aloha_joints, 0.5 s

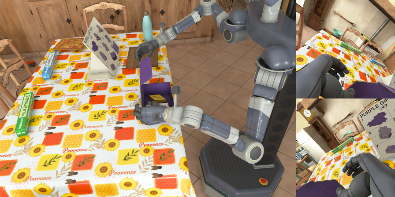R joints 70 101 -108 97 30 10 144, 586 -204 955, 29 90 -33, 95 -31 0, 37, tips 16 20 124, 21 73 125, 4 73 125, -12 73 122, -28 75 109. L joints 53 41 -38 98 69 -62 47, 583 208 956, 30 -89 -33, -95 -32 0, 36, tips 15 -21 125, 21 -73 125, 4 -73 125, -13 -72 122, -28 -76 110. Torso joints 429. Base. Camera 539 968 1593, 3 -78 -62, -100 3 -8
[0.917, 0.722, -0.667, 1.703, 1.210, -1.085, 0.828, 0.38, 0.015, -0.021, 0.125, 0.021, -0.073, 0.125, 0.004, -0.073, 0.125, -0.013, -0.072, 0.122, -0.028, -0.076, 0.110, 1.215, 1.758, -1.887, 1.689, 0.521, 0.175, 2.521, 0.39, 0.016, 0.020, 0.124, 0.021, 0.073, 0.125, 0.004, 0.073, 0.125, -0.012, 0.073, 0.122, -0.028, 0.075, 0.109, 0.429, 0.000, 0.000, 0.000]

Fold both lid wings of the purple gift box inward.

[0.847, 0.644, -0.718, 1.713, 1.141, -0.947, 0.874, 0.21, 0.015, -0.030, 0.125, 0.021, -0.063, 0.125, 0.004, -0.063, 0.125, -0.013, -0.061, 0.122, -0.028, -0.067, 0.110, 1.157, 1.535, -1.789, 1.717, 0.488, 0.009, 2.424, 0.23, 0.015, 0.028, 0.124, 0.021, 0.065, 0.125, 0.004, 0.063, 0.125, -0.012, 0.063, 0.122, -0.028, 0.066, 0.109, 0.430, 0.000, 0.000, 0.000]
